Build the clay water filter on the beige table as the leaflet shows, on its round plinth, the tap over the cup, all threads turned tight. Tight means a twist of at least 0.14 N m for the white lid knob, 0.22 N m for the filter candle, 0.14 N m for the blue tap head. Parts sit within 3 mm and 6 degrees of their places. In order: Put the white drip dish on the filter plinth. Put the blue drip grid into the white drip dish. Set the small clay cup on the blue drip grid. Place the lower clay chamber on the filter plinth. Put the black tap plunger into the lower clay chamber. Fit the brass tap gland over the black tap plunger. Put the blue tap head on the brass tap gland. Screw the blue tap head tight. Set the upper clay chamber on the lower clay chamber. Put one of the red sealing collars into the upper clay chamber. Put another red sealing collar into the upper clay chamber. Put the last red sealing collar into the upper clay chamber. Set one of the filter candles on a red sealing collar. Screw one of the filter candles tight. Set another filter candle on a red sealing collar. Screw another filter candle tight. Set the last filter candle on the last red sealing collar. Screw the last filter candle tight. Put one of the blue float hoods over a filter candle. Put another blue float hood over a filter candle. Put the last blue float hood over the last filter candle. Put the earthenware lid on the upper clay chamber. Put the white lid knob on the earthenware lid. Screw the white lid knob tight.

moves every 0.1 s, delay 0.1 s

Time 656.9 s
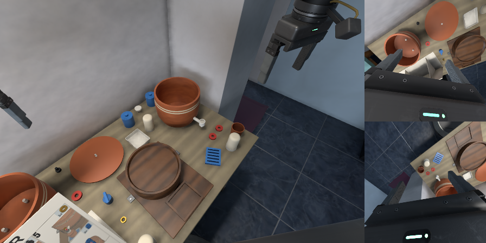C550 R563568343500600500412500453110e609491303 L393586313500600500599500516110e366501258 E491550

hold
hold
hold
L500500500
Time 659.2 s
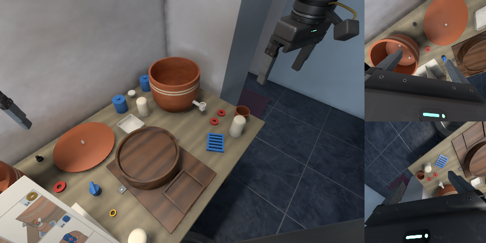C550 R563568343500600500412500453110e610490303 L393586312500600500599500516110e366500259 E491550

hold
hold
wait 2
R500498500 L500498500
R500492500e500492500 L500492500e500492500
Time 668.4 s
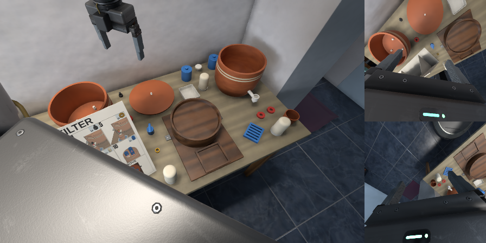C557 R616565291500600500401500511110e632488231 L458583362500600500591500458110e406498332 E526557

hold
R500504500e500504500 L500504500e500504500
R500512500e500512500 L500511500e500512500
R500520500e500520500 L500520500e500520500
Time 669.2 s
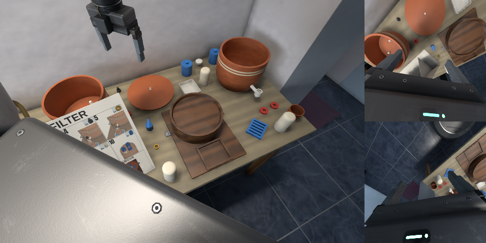C558 R616567291500600500401500511110e633488231 L458585362500600500591500458110e406498333 E526557

R500521500e499522499 L500521499e500522500
R500521499e500522500 L500521499e500522500
R500521499e500522500 L500522500e500522500
R500519500e499521499 L500519500e500521499
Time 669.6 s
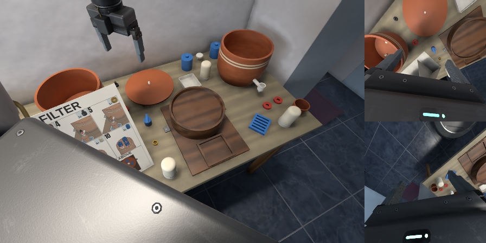C557 R616567291500600500401500511110e633488232 L458585362500600500591500458110e406498333 E526557

R500513500e497516499 L500513500e500517498
R500505500
hold
hold
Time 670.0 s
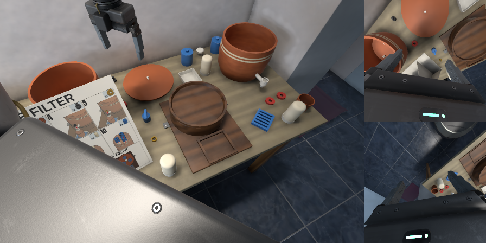C558 R616565291500600500401500511110e632488231 L458583362500600500591500458110e406499332 E526557

hold
hold
R500500500 L500500500
R500496500e500496500 L500496500e500496500
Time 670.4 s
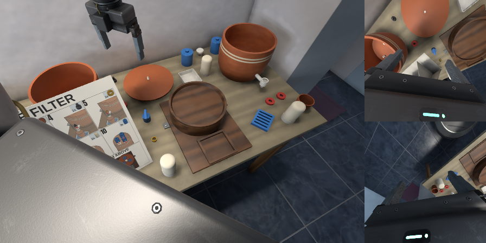C558 R616565291500600500401500511110e632488231 L458583362500600500591500458110e406499332 E526557

R500488500e500489500 L500488500e500489500
R500480500e500481500 L500480500e500481499
R499475499e499477500 L500475499e500476499
R500476499e500476500 L500476499e500476499
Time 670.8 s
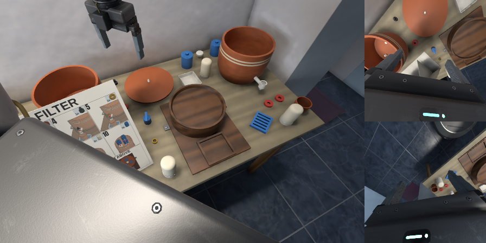C558 R616565291500600500401500511110e632489231 L458583362500600500591500458110e406499332 E526557

R500481500e501479500 L500481500e500479501
R500489500e501487501 L500489500e500487502
hold
L500500500
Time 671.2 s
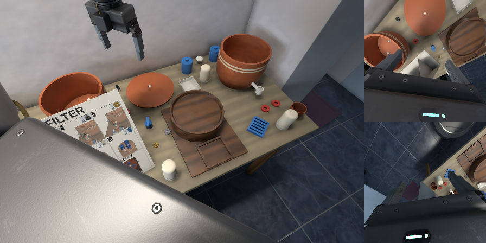C557 R616565291500600500401500511110e632489231 L458583362500600500591500458110e406499332 E526557

hold
hold
hold
B502500500
B512500500
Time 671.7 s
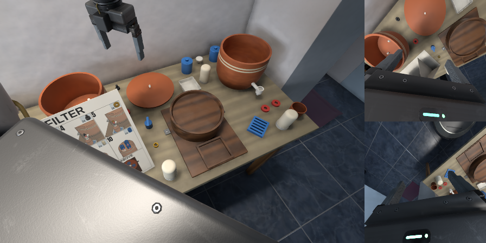C557 R616565291500600500401500511110e632488231 L458583362500600500591500458110e406499332 E526557

B526500500
R502502504 B534500500
B531500500
B517500500
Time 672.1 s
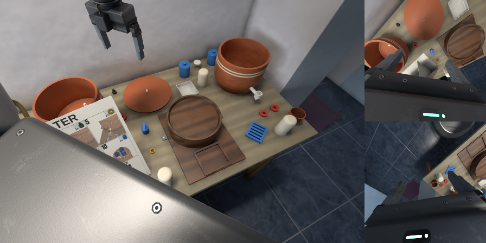C557 R616565291500600500401500511110e632488232 L459583362500600500591500458110e406499333 E526557

hold
hold
hold
hold
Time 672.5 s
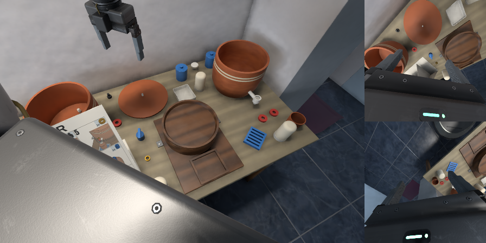C558 R616565291500600500401500511110e632488231 L458583361500600500591500458110e406498332 E526557

hold
hold
hold
hold
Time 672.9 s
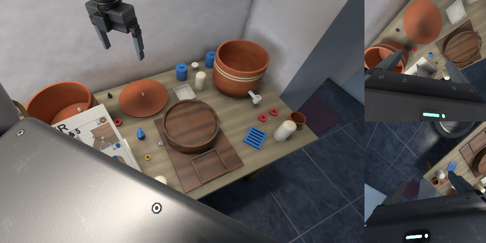C558 R616566291500600499401500511110e632488230 L458584361500600499591500458110e405498331 E526557

hold
hold
hold
R500503500e500503500 L500503500e500503500
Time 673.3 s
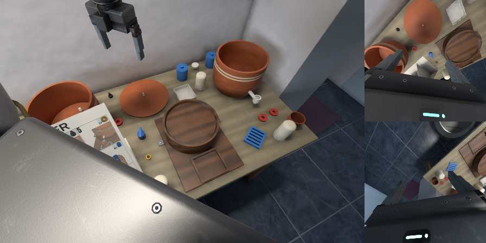C558 R616565291500600500401500511110e632488231 L458583362500600500591500458110e406498332 E526557

R499509499e500510500 L499509499e500510500
R500518499e500518500 L500518499e500518500
R500525500e501524500 L500525500e500524501
R501529501e502526501 L500529501e500526502
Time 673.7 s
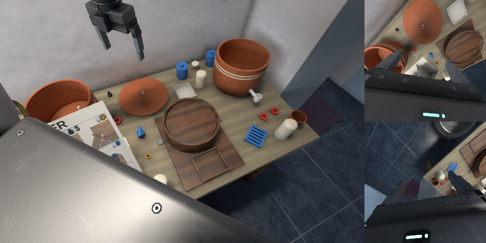C557 R616565291500600500401500511110e632489232 L458584362500600500591500458110e406499333 E526557

R500526500e501525501 L500526500e500524501
R500523499e500523500 L500523500e500523500
R499523499e500523500 L500523499e500523500
R500523500e500523500 L500523500e500523500
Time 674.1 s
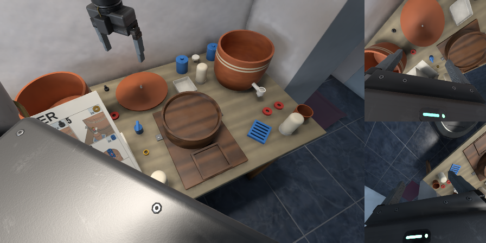C558 R616567291500600500401500511110e633489231 L458585362500600500591500458110e406499333 E526557

R500522501e500523500 L500522500e500522500
R500519500e499521499 L500519500e500521499
R500513499e497517499 L500513499e500517498
hold
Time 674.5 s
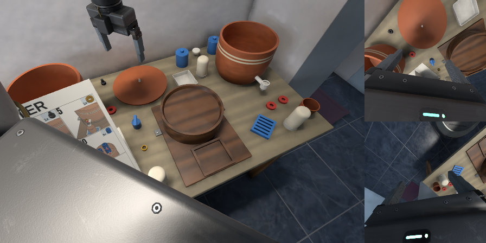C558 R616567291500600500401500511110e633489231 L458585362500600500591500458110e406499332 E526557

R500501500
hold
hold
hold
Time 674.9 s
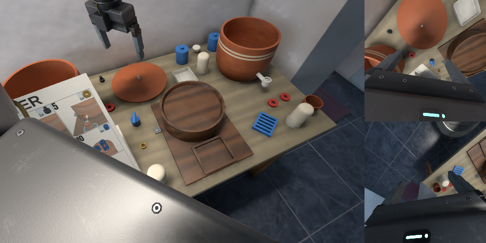C557 R616565291500600500401500511110e632488231 L458583362500600500591500458110e406498332 E526557

hold
R500498500 L500498500
R500494500e500494500 L500494500e500494500
R500488500e500487500 L500488500e500488500
R500482499e500481500 L500482500e500482501
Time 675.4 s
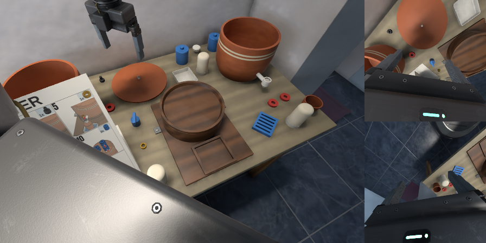C558 R616565291500600500401500511110e632488231 L458583362500600500591500458110e406498332 E526557

R500477499e500478500 L500478500e500478500
R500472500e499475499 L500473500e500475499
R500472500e498475499 L500472500e500474498
R500474500e499476500 L500474500e500475499
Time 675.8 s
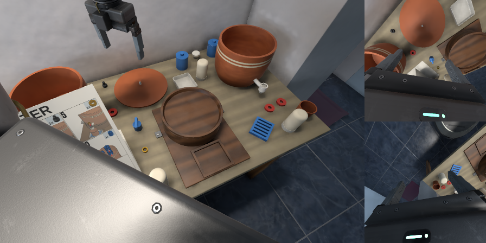C558 R616564291500600500401500511110e632488231 L458582362500600500591500458110e406498332 E526557

R500477500e500477500 L500477500e500477500
R500477500e500477500 L500477500e500477500
R500477500e500477500 L500477500e500477500
R500478500e500477500 L500478500e500477500
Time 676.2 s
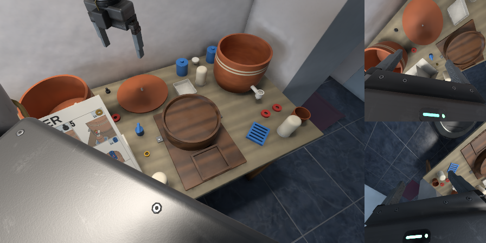C558 R616563291500600500401500511110e631488231 L458581362500600500591500458110e406498331 E526557

R500478500e500478500 L500478500e500478500
R500479500e500479500 L500479500e500479500
R500478500e500479500 L500478500e500479500
R500480500e501479500 L500479500e500479501
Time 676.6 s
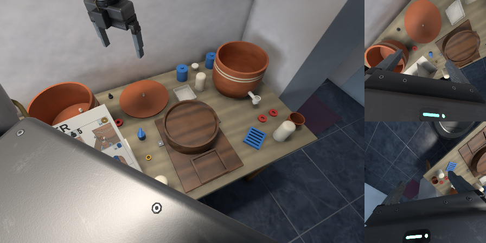C557 R616563291500600500401500511110e631488231 L458581362500600500591500458110e406497331 E526557

R500478499e500478500 L500478500e500478500
R500478499e500478500 L500479499e500478500
R500478500e500478500 L500478499e500478500
R500479500e501478501 L500479500e500478501
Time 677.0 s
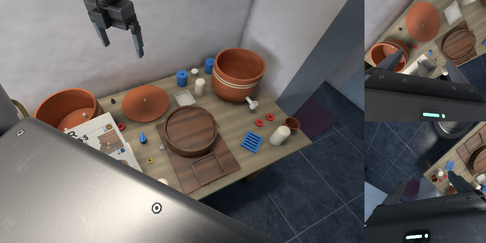C558 R616563291500600500401500511110e631488231 L458581362500600500591500458110e406497331 E526557

R500477500e500477500 L500477500e500477500
R500478500e500478500 L500478500e500478500
R500481500e501480501 L500481500e500480501
R500487500e503484501 L500487500e500484503
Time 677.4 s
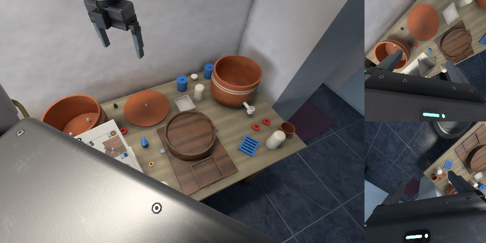C558 R616563291500600500401500511110e631488231 L458582362500600500591500458110e406498331 E526557

R500494500e502490501 L500494500
Re501497500 L500498500
R500500500
hold
